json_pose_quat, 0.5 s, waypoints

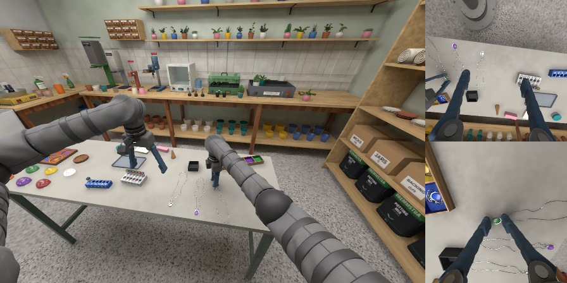R 613 105 18, 0 0 -100, -92 -39 0, 26. L 474 360 210, 0 0 -100, 0 100 0, 124. Camera 106 17 626, 81 16 -56, 19 -98 0
{"right": {"position": [0.613, 0.105, 0.018], "rotation": [0.001, -0.833, 0.553, 0.001], "gripper": 0.026}, "left": {"position": [0.474, 0.360, 0.210], "rotation": [0.001, 0.000, 1.000, 0.000], "gripper": 0.124}}

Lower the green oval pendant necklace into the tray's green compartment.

{"right": {"position": [0.607, 0.102, 0.011], "rotation": [0.002, -0.833, 0.553, 0.000], "gripper": 0.000}, "left": {"position": [0.475, 0.360, 0.210]}}
